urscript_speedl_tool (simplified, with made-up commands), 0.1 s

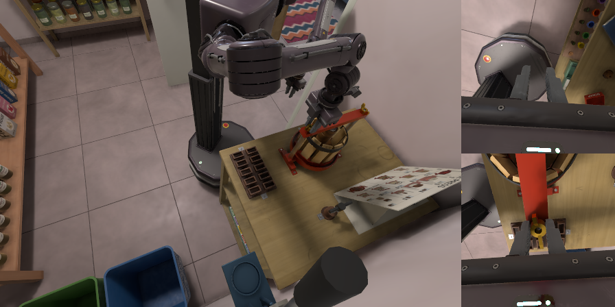R 320 586 441, 0 100 0, 37 0 -93, 21. L 378 845 853, 0 100 0, 53 0 -85, 22. Base. Camera 1618, 6 87 48, 100 -6 0

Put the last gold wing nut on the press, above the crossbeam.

right: speedl(in_tool([0.003, 0.002, 0.001, -0.03, 0.02, 0.99]), a=5)
right: rq_move(143)
left: speedl(in_tool([0.000, 0.000, 0.000, 0.00, 0.00, 0.00]), a=5)
left: rq_move(204)
set_base([0.000, 0.000, 0.00])
